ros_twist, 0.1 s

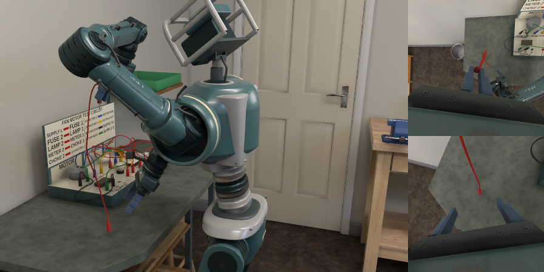R 294 73 120, 51 29 -81, 49 -87 0, 90. L 331 138 474, 44 14 -89, -17 -96 -24, 11. Base. Camera -327 1208 701, 30 -92 -27, -95 -31 1

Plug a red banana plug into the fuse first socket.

right_twist: {linear: {x: 0.000, y: 0.000, z: 0.000}, angular: {x: 0.00, y: 0.00, z: 0.00}}
right_gripper: {position: 0.090}
left_twist: {linear: {x: 0.000, y: 0.000, z: 0.000}, angular: {x: 0.00, y: 0.00, z: 0.00}}
left_gripper: {position: 0.000}
cmd_vel: {linear: {x: 0.000, y: 0.000}, angular: {z: 0.00}}
